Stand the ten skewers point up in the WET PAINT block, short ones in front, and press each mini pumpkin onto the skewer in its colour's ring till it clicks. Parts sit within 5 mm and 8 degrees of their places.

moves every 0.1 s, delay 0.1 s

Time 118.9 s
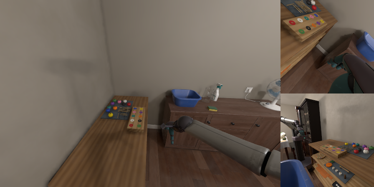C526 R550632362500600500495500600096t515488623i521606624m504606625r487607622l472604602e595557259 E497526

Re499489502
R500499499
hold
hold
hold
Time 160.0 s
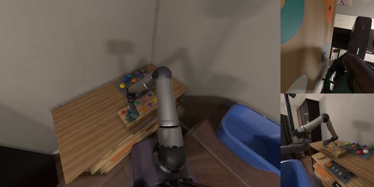C551 R479676329447555435578501437000t518536606i519555608m507544568r490541560l478541554e530578345 E492550

Rm500499504r500499504
Rm500499505r500499505
Ri500501500r500499503l500500502
Rm500500502r500500502
Rm500500502
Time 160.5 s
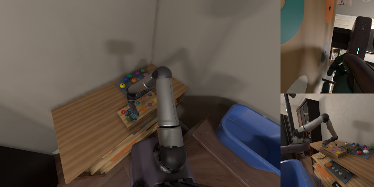C551 R479676329447555435578501437007t518531606i518563607m507543574r490540565l478540558e530578345 E492550

Rl500500501
Rl501499502
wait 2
R502496506500499504500
R502491512501497509500
R502487520502495516500
R500485524502492522500t500503500i500496500e519505503
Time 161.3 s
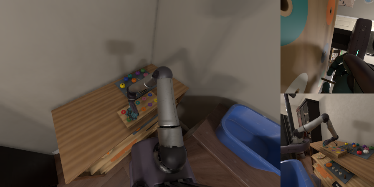C551 R479674332445551434579508439007t518531606i518563607m507543574r490540566l479540559e532578345 E492550

R497484526503490527500t500502500i500498500m500500499l500500499e520508504
R495484527503488531500t500503500i500497500m499500500l500499500e520512505
R493484526504488533500t500501500e518512505
R493485525505487533500t500501500e517513505
R493486523506487533500i500498499m500501500
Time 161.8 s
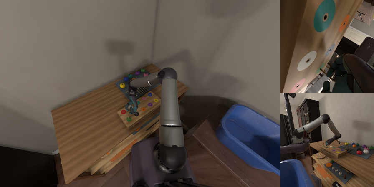C551 R476667343439530427577542453002t518534606i518560608m506543574r490540566l479539559e539582347 E492550

R494487523506486533500t500499500i500500501
R495488521507486533500t500501499i500498499m500500499l500501499
R495489521507485532500t500503499i501496499m500500497r500500497l500500498
R496489520508485532500t500501500i500498499m500500501r499500500l500501500
R497490519508485531500t500500501i500501501r500500501l500500501e509518505
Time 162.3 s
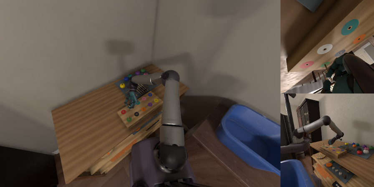C551 R474662351445511417558577472000t518536605i519557607m506543572r490540564l479539558e543588348 E492550

R498490519508485531500r500500502e510519505
R498491518509484531500
R499492518509483531500
R500493517510483531500
R501494517510483530500
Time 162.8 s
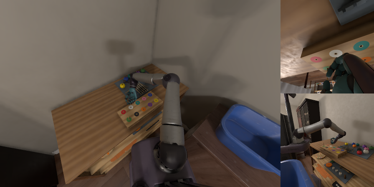C551 R474658358463501407524597492001t518535606i518559608m506543574r490540566l479539560e546594350 E492550

R502495517511483530500
R503496516511482529500
R503497516512482529500
R504498516512482528500e502518503
R504499516512481528500
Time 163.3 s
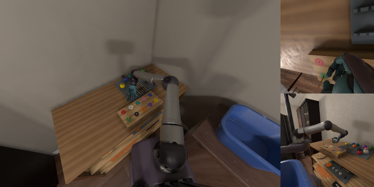C551 R475657365486505401484598508001t518535606i518559608m506543574r490540566l479539560e547600351 E492550

R505500516513481528500
R505501516513480527500
R505502516514480527500
R506503517514480526500
R506504517514480526500
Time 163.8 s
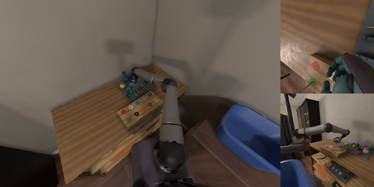C551 R478658372508522403446583514001t518535606i518559608m506543574r490540566l479539560e546605352 E492550

R506505517515479526500
R506506517515479525500
R506507517516478525500
R506507518516478524500
R506507518516478524500
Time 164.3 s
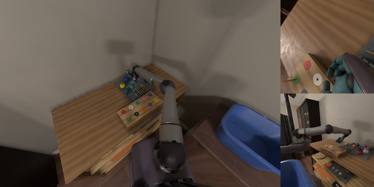C551 R481662380523547415418556508001t518535606i518559608m506543574r490540566l479539560e544609353 E492550

R506508519516478523500
R506509520517478523500
R505510520517477522500
R505511520518477522500
R504511520518476521500
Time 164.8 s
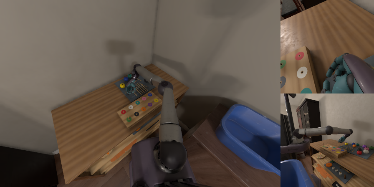C551 R483667389528572436405528490001t518535606i518559608m506543574r490540566l479539560e542612353 E492550

R505511521518476521500e493512501
R504511522518476520500
R504512522518476520500
R503512522519476519500
R503513522519476518500
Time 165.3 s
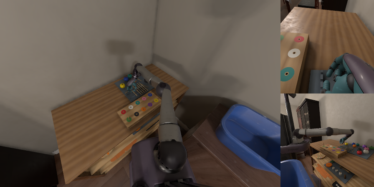C551 R484672399521591465408507463001t518535606i518559608m506543574r490540566l479539560e539616353 E492550

R503513520518477517500
R502513519516479515500
R502511515513483511500
R501509511510488508500
R501506505506492505500
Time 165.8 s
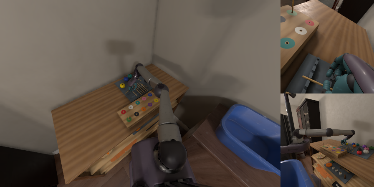C551 R484678408509599489420500440001t518535606i518559608m506543574r490540566l479539560e536618353 E492550

hold
hold
hold
hold
R501506499
R501512498500501500500
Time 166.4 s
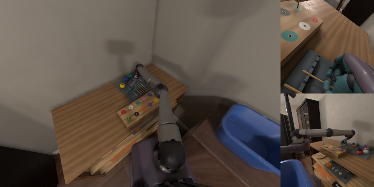C551 R484679408507599492423500437001t518535606i518559608m506543574r490540566l479539560e536618353 E492550

R501516498
R502515497
R502513498
R502511497
R501508498
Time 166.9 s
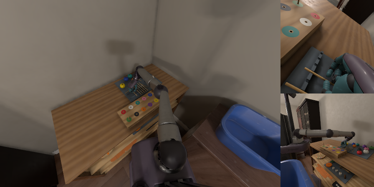C551 R484685408507599492422500437001t518535606i518559608m506543574r490540566l479539560e537621353 E492550

hold
hold
hold
Rt500505500i501495500
hold
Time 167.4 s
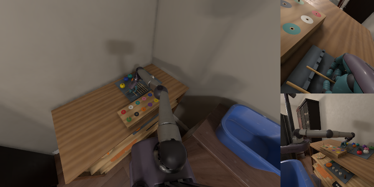C551 R484686408507599492422500437000t518536606i519558608m506543574r490540566l479539560e537622353 E492550

Ri500495500
Rt500498500i500499499
Rt500500499i500497498m500500499r500500499l500500499
Rt500502498i500496497m500500497r500500497l501500497
hold
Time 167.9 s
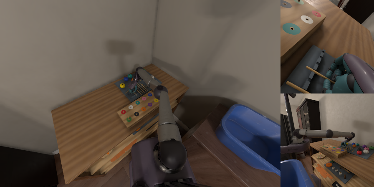C551 R484686408507599492422500437000t518538606i519555608m506543573r490540565l479539558e537622353 E492550

R501496499t500503498m500500497r500500497
R501493499m500500497r500500497l500500498
R501488499m500500497l500500498
R501484499m500500497r500500497l500500498
R501482499i501497499m500500497l500501498
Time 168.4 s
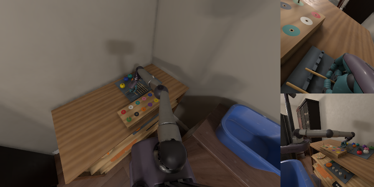C551 R484684408507599492422500438000t517539605i519554607m506544568r490540560l479539555e537620353 E492550

R501481498m500500497r500501498
R501486498
Rm500501498l500501499
Rt501503499i500497498r499501499
hold
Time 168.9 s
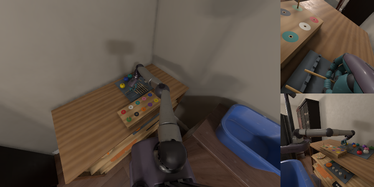C551 R484679408507599492422500437000t517539605i519554608m506545565r490541558l478541553e538618353 E492550

hold
R499495496498503498500
R497490492495506496500
R495484486491511492500
R494481480488516488500
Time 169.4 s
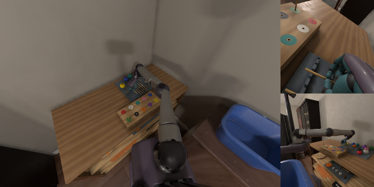C551 R483677406510599487419500442000t518539605i519554607m506545565r490541558l478541553e538616353 E492550

R492479474484521484500e504492500
R492478470481524481500e505492499
R491478467479526479500e505494499
R492478467479527478500e506490499
R492480466479527477500e506489499
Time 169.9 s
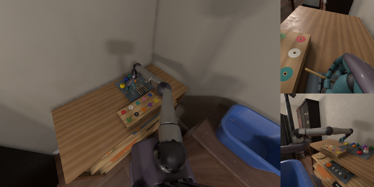C551 R481669393525587458406512468000t518539605i519554607m506545565r490541558l478541553e541613353 E492550

R493481467479527476500e506490499
R494482468479526475500
R494483469480526475500
R495484470480526474500
R496485471480525474500
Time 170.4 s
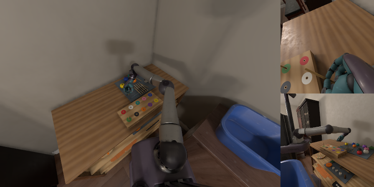C551 R478660380529561427408539496000t518539605i519554607m506545565r490541558l478541553e544608353 E492550

R497486473481525473500
R497487473481525472500
R497489475481525472500
R498489476481524472500
R499491477482524471500e508490497
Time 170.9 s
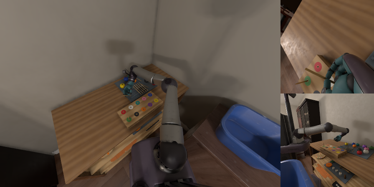C551 R476654369518530406431571510000t518539605i519554607m506545565r490541558l478541553e547603352 E492550

R499492478482523471500
R499493479482523470500
R500494481482523470500
R501495482483523470500
R502496483483522469500
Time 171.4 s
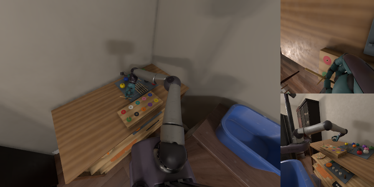C551 R475650361493503400468595505000t518539605i519554607m506545565r490542558l478541553e550597350 E492550

R503497484483522469500
R503498484483521469500e505487496
R504499485483521469500
R505500485483521469500
R506501486483521468500
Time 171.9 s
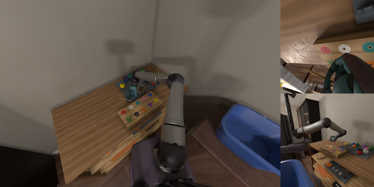C551 R475650355462490408509598486000t518539605i519554607m506545565r490542558l478541553e552591348 E492550

R507501486483520468500
R508502487482520468500
R509502487482520468500e502486494
R510503488482519468500e503486493
R511504487482519468500
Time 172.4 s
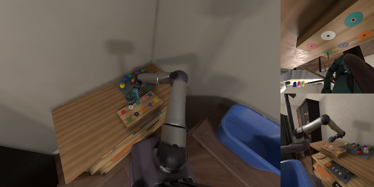C551 R476651351434493425542580456000t518539605i519554607m506545565r490542558l478541553e553584345 E492550

R512504488482518468500
R512505487482518468500
R513505487481518468500
R513506487481518468500
R514506487481518469500e500488494
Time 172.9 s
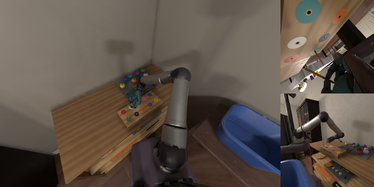C551 R480653347418510444554542428000t518539605i519554607m506545565r490542558l478541553e553577343 E492550

R514506487482517470500
R513506488483515473500
R512507489485513476500
R511508490486511479500
R510509491487510481500
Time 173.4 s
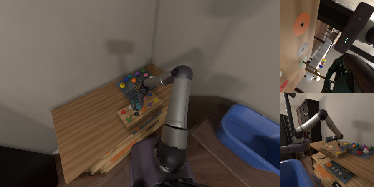C551 R485657343415531457546504411000t518539605i519554607m506545565r490542558l478541553e552574341 E492550

R509509493489508485500
R507509494492506488500
R504507496495504493500
R502504497
hold
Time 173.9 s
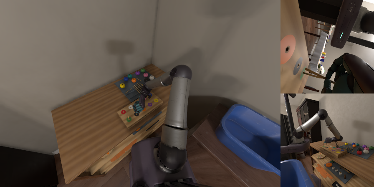C551 R488661341417539460538488408000t518539605i519554607m506545565r490542558l478541553e551574341 E492550

hold
hold
R500503497502499501500
R500506495503498501500
R500508495504498502500t500502500i501496498r500501499
R500508496
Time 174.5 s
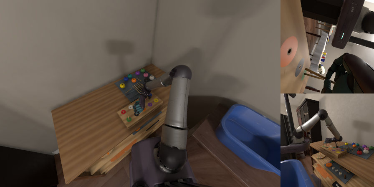C551 R487663340417539460539490409000t518539606i519554607m506545565r490542558l478541553e551574341 E492550

R501506497
hold
Rt500504498
hold
R500499499
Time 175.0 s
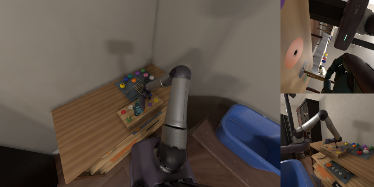C551 R488664340417539460540492409000t517538606i519553607m506545565r490542557l478541553e551575341 E492550

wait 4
R500499499
hold
hold
R502499500499500499500
R503499500498501499500
R504499501497501498500
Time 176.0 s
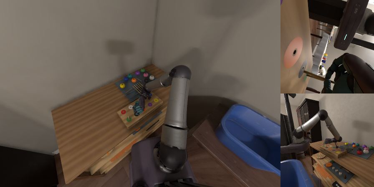C551 R488664340417540460540491409000t517539606i519553607m506545565r490542557l478541553e551574341 E492550

R504499501496502498500
hold
hold
R501499499
hold
hold
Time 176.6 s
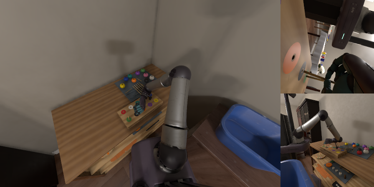C551 R489664340417540460538487408000t517539606i519553607m506545565r490542557l478541553e551575342 E492550

R502502499
R502504499e504506502
R502505499
R500503499
hold
Rt502504498i500498499
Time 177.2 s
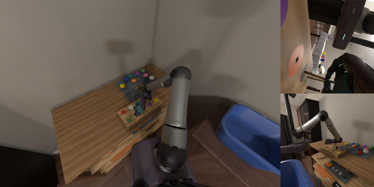C551 R489665340417540460538487408000t517539606i519553607m506545565r490542557l478541553e552576342 E492550

hold
hold
R504501501
R507503502501500499500
R510504504
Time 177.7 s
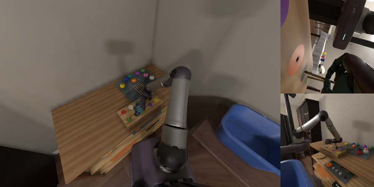C551 R489665340417540460538487408000t518539606i519553607m506545565r490542557l478541553e552577342 E492550

R510504504501500498500
hold
hold
hold
R501500499
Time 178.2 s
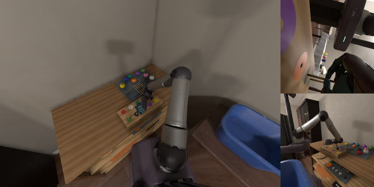C551 R492667342418542461537487408000t518539606i519554608m506545565r490542557l478541553e553577342 E492550

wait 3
R500504499501500497500
R500508499503500495500
R500512499503500493500
R500512499503500493500
R500512499503500494500
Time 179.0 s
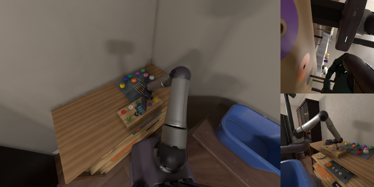C551 R492669342420547462537487408000t518539606i519554608m506545565r490542557l478541553e551576342 E492550

R500510499503500495500
hold
hold
hold
hold
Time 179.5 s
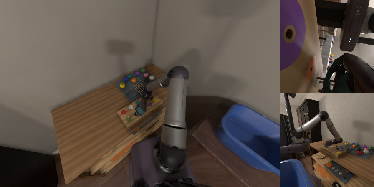C551 R492673342423552463536488408000t518539606i519554608m506545565r490542557l478541553e549576343 E492550

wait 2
Rt500502499i500498499
Rt499500500i500499500
Rt500498500i500502500
Rt500495501i499505500
R500500499t500492502i499509500m500500502r500500502l500500502
Rt500494501m500499505r500500503
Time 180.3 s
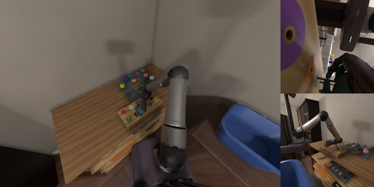C551 R492673342423552463536488408002t518534607i518558608m506545565r490542558l478541553e549576343 E492550

Rt500497499m500500504r500499504l501497503
Rm500500506r500500504l501498503
Rm500500505r500500502l500500503
Rm500499504r500500502l500501503
Rm500500502r500500502l500500502
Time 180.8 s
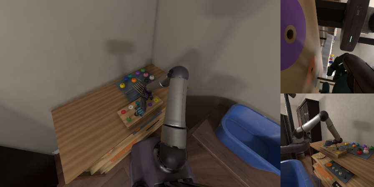C551 R492673342423552463536488408007t518531606i518563608m506544573r490542563l478540558e549576343 E492550

Rm500500501
Rr500500502
Rr500499501l501500501
R501499500r500499501
R504496504503498503500r500499501
R506493508505497507500
R507489514509494512500
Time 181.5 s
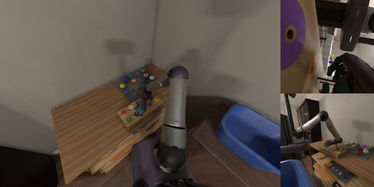C551 R492673342423551463537489408007t518531606i518563608m506544574r490541566l479539560e550576342 E492550

R506487518512492517500
R503486521516489523500
R500486523520486527500t499503500i500496500e517504498
R498487523521484529500t500502499i500498499r500500499l500500499
R496487522522483530500t500503500i500497500r500499500l500499500
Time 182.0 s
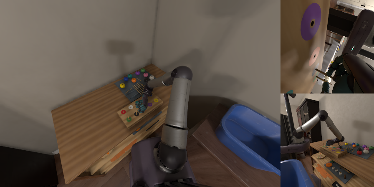C551 R493667350416536461548519414005t517532606i518561608m506544574r490540566l479539560e555576341 E492550

R496488521522483530500t500501500i500498499r500500499l500500499
R495488520522482530500t500501501i500499501r500500501l500500501
R495489519522482530500t500500499i500498499r500501500l500500499
R495490518522481529500t500499500i500500501r500500501l500500501
R495491517522480529500t500501499i500497499r500500499l500500499
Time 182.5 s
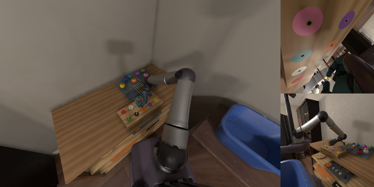C551 R491662358416514447549562439002t518534606i518559608m506544574r490540566l478539559e559580342 E492550

R495491516522479529500t500500501i500500501r500500501l501500500e508515504
R496492515521479528500t500501501
R496493514521478528500i500501500r500500501
R497494513521478527500
R497495513521477527500
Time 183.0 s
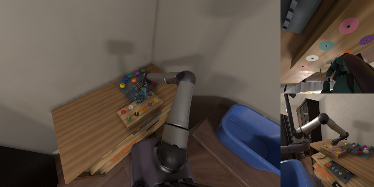C551 R490658364432503427531591474001t518535607i518559608m506544574r490540566l479539559e562585344 E492550

R498496513521476527500
R499497513521476526500
R499498513521475526500
R500499512521475525500e499515506
R500500512520474525500e498517506
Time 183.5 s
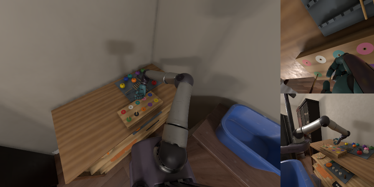C551 R490657369458506409498600507001t518535607i518559608m506544574r490540566l479539559e561591346 E492550

R501501513520473524500e497517506
R501503513520473524500
R502504514520472523500
R502505514520472523500
R502505515520471522500
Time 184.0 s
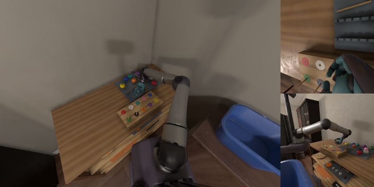C551 R492659374490523403460588525001t518535607i518559608m506544574r490540566l479539559e560597348 E492550

R502506515520471522500
R502507516520470521500
R502508517519470521500
R502509519519469520500
R502509520519469519500e489515505
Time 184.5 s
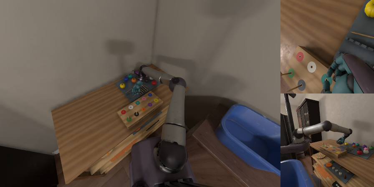C551 R494663381517549414426564522001t518535607i518559608m506544574r490540566l479539559e556601350 E492550

R502510520519468518500
R501510521519468518500
R501510522519468518500
R500511523519467517500
R500511524519467516500
